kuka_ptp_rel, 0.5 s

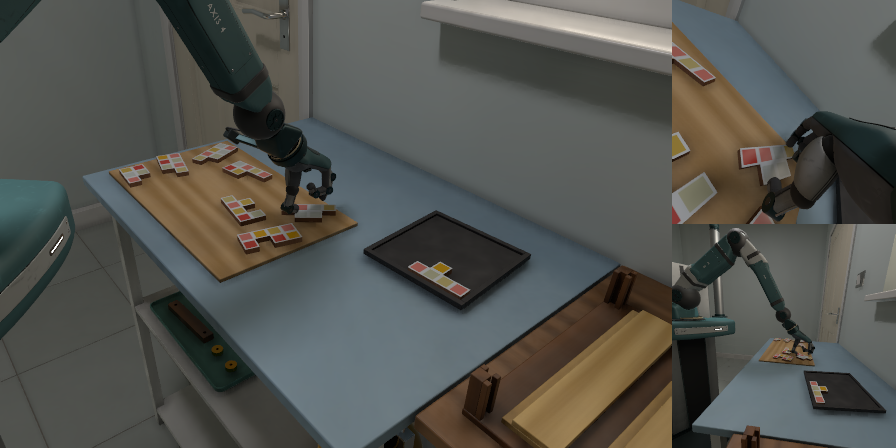R joints -49 41 110 -8 1, 425 440 30, 0 1 -100, 67 75 0, 34, tips 15 13 110, 15 80 111, 6 44 74. Torso joints 594. Base. Camera 505 -426 518, -3 86 -52, 100 5 2

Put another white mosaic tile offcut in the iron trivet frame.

PTP_REL {A1 1.73, A2 1.24, A3 7.95, A4 -17.96, A5 40.10}
GRIP(34.2)
